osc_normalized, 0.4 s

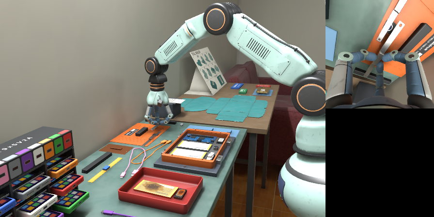R 545 -176 27, 0 0 -100, 100 -1 0, 14, tips 0 -16 133, 11 7 132, -12 8 132. Base. Camera 43 994 445, 37 -89 -26, -93 -37 -3

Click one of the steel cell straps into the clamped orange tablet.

[-0.127, 0.157, 0.253, 0.000, 0.000, 0.000, 1.00, 0.000, 0.000, 0.000, -0.004, 0.005, -0.006, 0.010, 0.007, -0.005, 0.000, 0.000, 0.000]
